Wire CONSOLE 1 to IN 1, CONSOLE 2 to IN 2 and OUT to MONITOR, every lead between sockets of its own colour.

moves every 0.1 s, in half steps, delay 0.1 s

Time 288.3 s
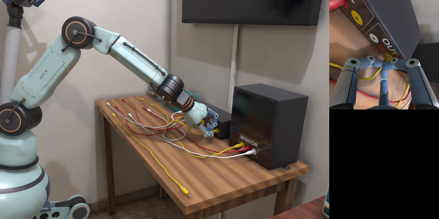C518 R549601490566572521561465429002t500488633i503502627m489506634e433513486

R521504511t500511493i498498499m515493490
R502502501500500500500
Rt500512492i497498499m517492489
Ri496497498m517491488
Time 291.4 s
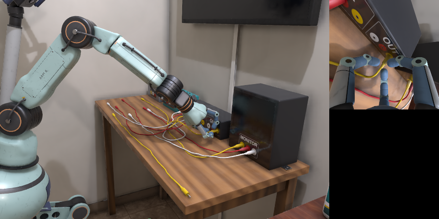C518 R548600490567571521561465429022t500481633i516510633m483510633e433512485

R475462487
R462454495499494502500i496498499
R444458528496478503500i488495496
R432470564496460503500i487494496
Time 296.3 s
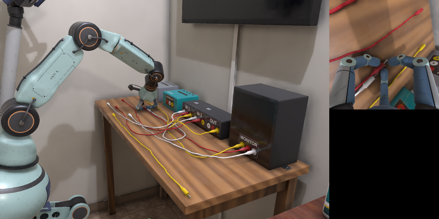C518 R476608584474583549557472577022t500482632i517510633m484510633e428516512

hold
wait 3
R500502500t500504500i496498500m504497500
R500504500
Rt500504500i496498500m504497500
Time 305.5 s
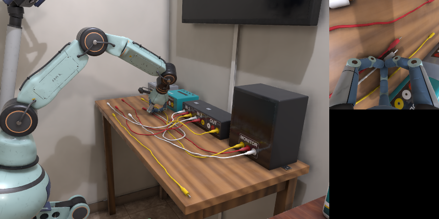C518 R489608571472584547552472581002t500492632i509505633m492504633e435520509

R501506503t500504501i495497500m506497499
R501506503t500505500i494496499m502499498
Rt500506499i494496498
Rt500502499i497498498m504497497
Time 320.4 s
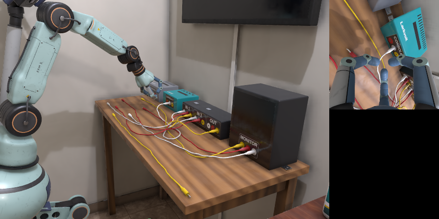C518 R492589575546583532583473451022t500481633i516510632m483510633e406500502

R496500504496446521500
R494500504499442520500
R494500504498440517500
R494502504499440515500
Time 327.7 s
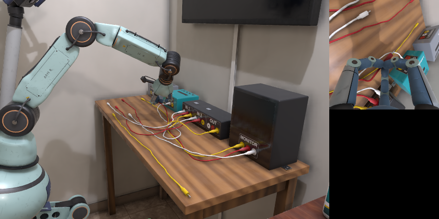C518 R496590550482579558569468565000t500491633i505503630m493506634e428511497

R541500422501560498500t500513490i486492488m517488483
R544500421500562500500
R544500421502562501500t500514489i485492487m518487482
R544500421503560499500i484491486
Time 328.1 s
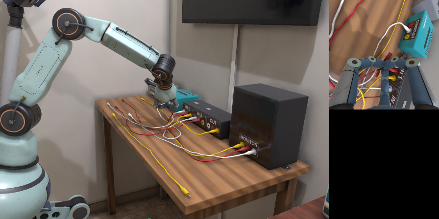C518 R506590533510578562590467527000t500491633i506503630m493506634e422505491

R541500422501560498500t500515489m519487481
R542500421500562500500t500515488i483491485m519486480
R542500421500562500500t500516488i482490484m520486479
R544502421501560498500t500516487i482490483m521485478
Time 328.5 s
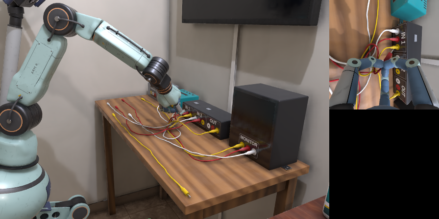C518 R517590516537577553593467483000t500491633i505503631m493507634e417502488

R543502423501560498500t500517487i481489482m521485477
R542502425503560499500t500517486i480489481m522485476
R543508432502556501500t500518485i480489480m522484475
R545520446500548500500m523484474
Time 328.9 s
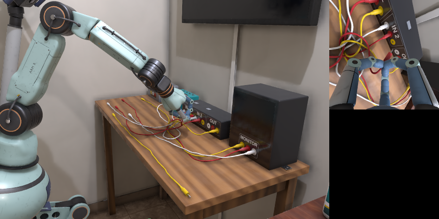C518 R527590498556576533576468444000t500491633i505503631m493507634e416501487

R540534473498528499500t500519484i479488478m523484473
R532544498498512499500
R524538510t500517486i480489481m522484475
R519526512t500514489i484491486m518486481
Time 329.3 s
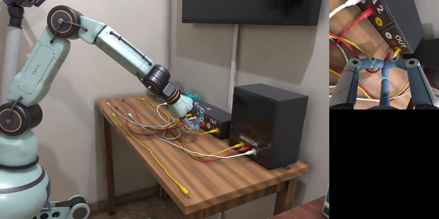C518 R535597491562576519561468427000t500492633i505503631m494507634e422505487

R512514508
R505506503
R502500501
R502500501
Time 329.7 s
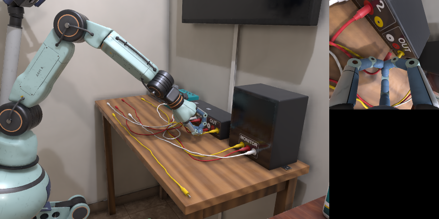C518 R538601492562576519561468427000t500492633i505503631m493507634e426507487

hold
hold
hold
hold
R502500501501502498500
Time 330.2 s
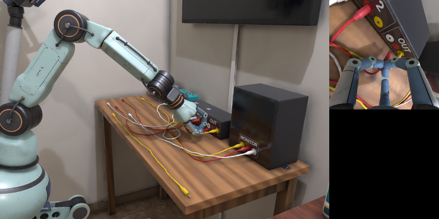C518 R538601492563576519561468427000t500492633i505503631m493507634e426507487

R504498504501506498500
R506498505501508498500
R508498506502508496500
R508500506
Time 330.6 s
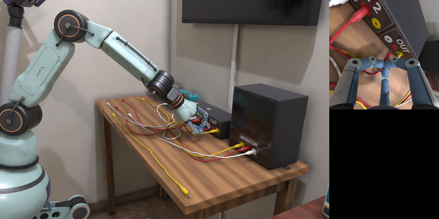C518 R539600493564575517558468425000t500492633i505503631m493507634e426508488

R509500505501502498500
R509500505
R509500505
R509502505
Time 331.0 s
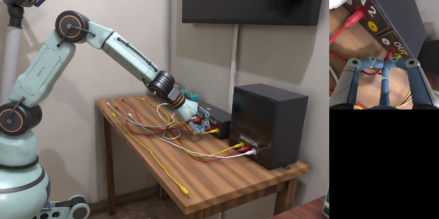C518 R541600494566574516556468423000t500492633i505503631m493507634e427508488

R511502505t500515489i483490485m519486480
R500500500t500517486i480489480m522484475
hold
hold
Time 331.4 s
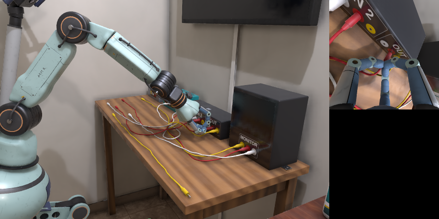C518 R542600495566574516556468423000t500492633i505503631m494507634e427509488

R498502499
hold
hold
R500502500t500515489i482490484m519486479
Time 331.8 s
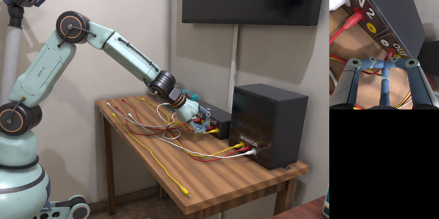C518 R541600494566574516556468423000t500492632i505503631m494507634e427508488

R504504500501500498500t500515488i482490483m520485478
R506504501500500496500
R510502503t500517486i480489480m522484475
R513500506t500519484i478487477m524483472
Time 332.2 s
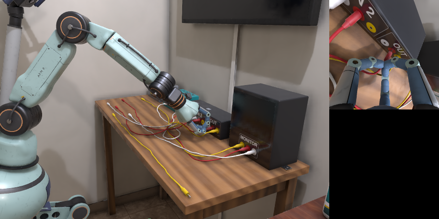C518 R542601494567573516555467423000t500492632i505503631m494507634e427509488

R516500508t500520482i476486474m526482468
R518502509
R520502510
R520502510
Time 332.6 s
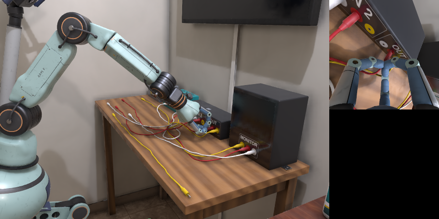C518 R543601495567573516555467423000t500492632i505503631m493507634e428509489

R523502512
R504502502500500500500
hold
R502502501
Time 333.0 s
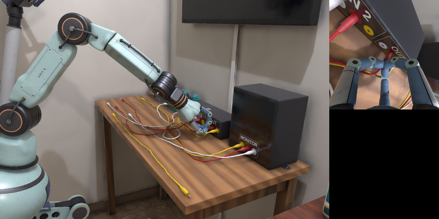C518 R543601495567573516555467423000t500492632i505503631m493506635e428509489

hold
hold
hold
R500500500
hold
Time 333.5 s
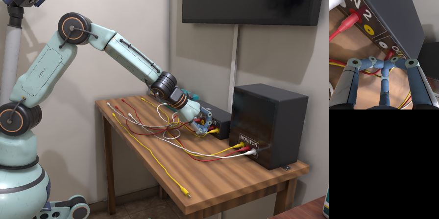C518 R543601495567573516555467423000t500492632i505503631m493507635e428509489

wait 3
Rt500516486i480489479m522484473
R504500500t500504494i493496492m509492487
R504500500501500498500t500492500i508505500m494500496
Rt500489501i512507501m490503498
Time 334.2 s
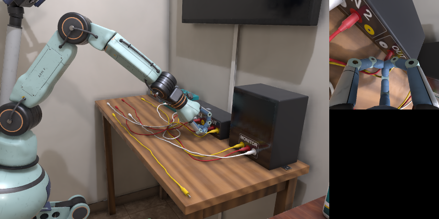C518 R543601495567573516555467423000t500492632i505503631m494507634e428509489

Ri511507503m488504500
Rm489505502
R500500500m491504502
hold
